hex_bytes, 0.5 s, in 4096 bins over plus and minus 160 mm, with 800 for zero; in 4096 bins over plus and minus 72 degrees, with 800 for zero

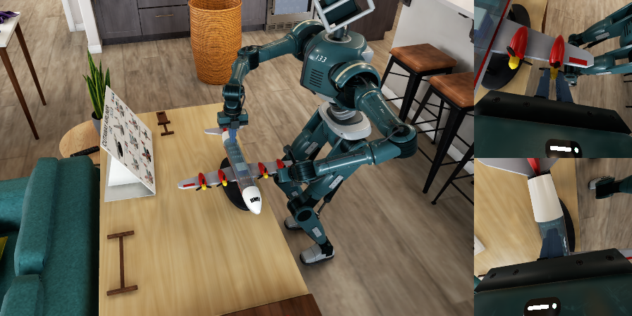R -12 919 1232, 0 100 0, 97 0 25, 0. L 185 958 1065, -17 70 69, 97 -1 25, 13. Base. Camera 1069, 0 64 77, 100 -1 0

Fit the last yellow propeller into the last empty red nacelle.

800800800800800800FFF85A80785B800800800F01800800800
